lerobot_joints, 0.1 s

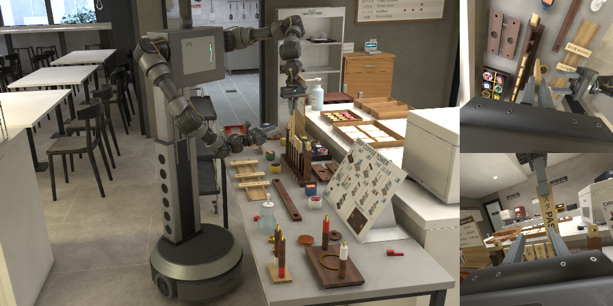R joints 44 3 -120 64 59 6 -117, 491 148 246, 47 85 22, 88 -48 -1, 48. L joints 103 21 -118 92 -67 12 -52, 559 194 336, 0 0 -100, -53 -85 0, 8. Torso joints 930. Base. Camera 1722 -1397 855, -66 66 -35, 71 70 -3
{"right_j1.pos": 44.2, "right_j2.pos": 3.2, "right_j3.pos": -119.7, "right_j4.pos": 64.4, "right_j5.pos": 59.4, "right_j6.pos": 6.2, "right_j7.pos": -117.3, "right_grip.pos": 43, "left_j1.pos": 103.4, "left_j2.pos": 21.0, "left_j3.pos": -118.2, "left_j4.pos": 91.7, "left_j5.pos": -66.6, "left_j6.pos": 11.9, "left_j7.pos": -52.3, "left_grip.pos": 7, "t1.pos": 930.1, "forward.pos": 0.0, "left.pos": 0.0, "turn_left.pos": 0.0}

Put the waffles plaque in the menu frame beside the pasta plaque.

{"right_j1.pos": 46.5, "right_j2.pos": 3.3, "right_j3.pos": -121.5, "right_j4.pos": 71.7, "right_j5.pos": 51.6, "right_j6.pos": -4.9, "right_j7.pos": -120.8, "right_grip.pos": 43, "left_j1.pos": 102.2, "left_j2.pos": 17.8, "left_j3.pos": -121.6, "left_j4.pos": 78.3, "left_j5.pos": -65.1, "left_j6.pos": 16.9, "left_j7.pos": -66.9, "left_grip.pos": 0, "t1.pos": 930.0, "forward.pos": -0.1, "left.pos": 0.0, "turn_left.pos": 0.0}
